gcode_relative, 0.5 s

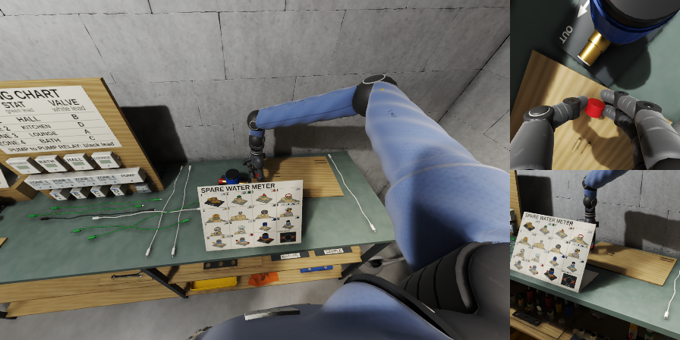R 810 -228 42, 1 0 -100, 98 20 1, 21, tips 0 -23 176, 15 17 176, -15 24 178. Base. Head -16 46. Camera 136 -29 828, 66 -19 -72, -28 -96 0

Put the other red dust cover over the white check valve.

G91 G1 X-0.1 Y-0.1 Z6.2 A0.0 B0.0 C0.0 S6.3
